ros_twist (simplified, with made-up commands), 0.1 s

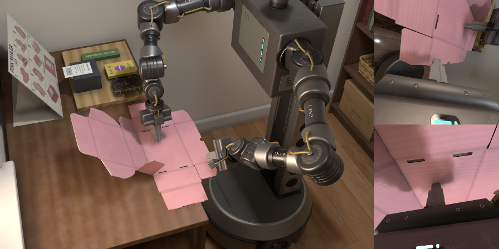R 516 50 797, 2 26 -97, -100 -9 -5, 0. L 370 224 821, 26 -67 -69, -1 -72 69, 0. Base. Camera 871 1309 2096, -26 -68 -69, -94 34 2

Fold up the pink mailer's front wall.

right_twist: {linear: {x: 0.000, y: 0.000, z: 0.000}, angular: {x: 0.00, y: 0.00, z: 0.00}}
right_gripper: {position: 0.000}
left_twist: {linear: {x: -0.095, y: -0.104, z: -0.120}, angular: {x: -0.15, y: -0.10, z: 0.10}}
left_gripper: {position: 0.000}
cmd_vel: {linear: {x: 0.000, y: 0.000}, angular: {z: 0.00}}
